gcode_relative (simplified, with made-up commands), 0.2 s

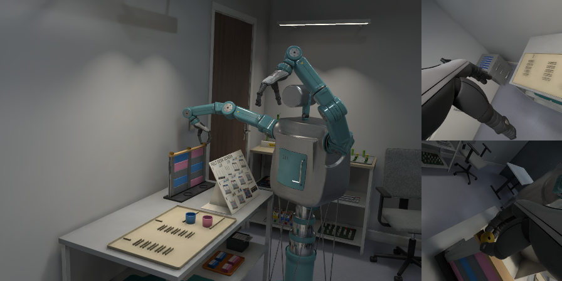R 255 -672 281, 0 0 -100, -77 64 0, 19, tips 14 30 124, 22 65 125, 4 63 126. L 479 184 624, 0 0 -100, -100 0 0, 96, tips 15 12 123, 21 -106 124, 4 -106 125. Base. Camera 1537 1370 750, -54 -82 -18, -84 54 4

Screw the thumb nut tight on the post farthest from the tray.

T1 G91 G1 X-0.2 Y-0.4 Z0.0 A0.2 B0.0 C0.3 S4.6
T1 M100 (thumb) -1.5 -8.8 2.0
T1 M100 (index) 0.3 5.9 1.5
T1 M100 (middle) -0.4 1.3 0.1
